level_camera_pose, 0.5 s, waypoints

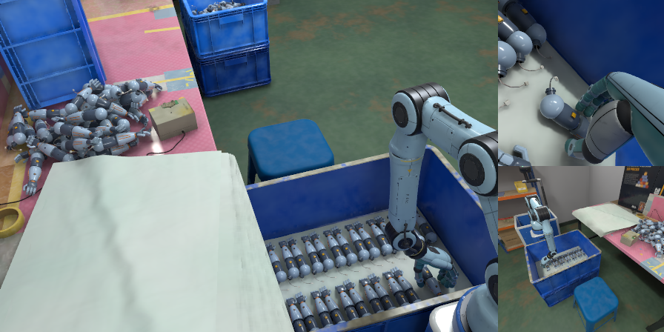R 490 1335 833, 5 96 -26, 98 1 21, 52, tips 17 21 148, 25 90 150, 5 90 149, -15 90 145, -33 93 130. Camera 1654, -5 68 73, 100 8 0
R623834458505596474598501521052t500500500i500500500m500500500r500500500l500500500

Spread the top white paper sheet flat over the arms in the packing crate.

R615784459509597477592501539051t500502500i500499500m500499500r500499500
